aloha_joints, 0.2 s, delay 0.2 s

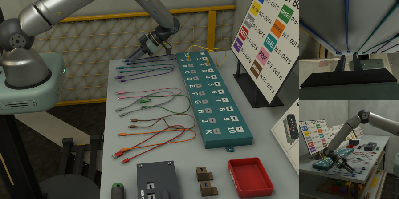R joints -20 63 8 77 10 92 17, 415 244 28, -81 -10 -58, 12 -99 0, 23. Torso joints 565. Camera 432 -1041 656, 3 83 -55, 100 -7 -5
[-0.355, 1.093, 0.147, 1.352, 0.166, 1.606, 0.292, 0.21, 0.565]

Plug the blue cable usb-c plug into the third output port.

[-0.363, 1.117, 0.146, 1.352, 0.154, 1.594, 0.283, 0.21, 0.565]
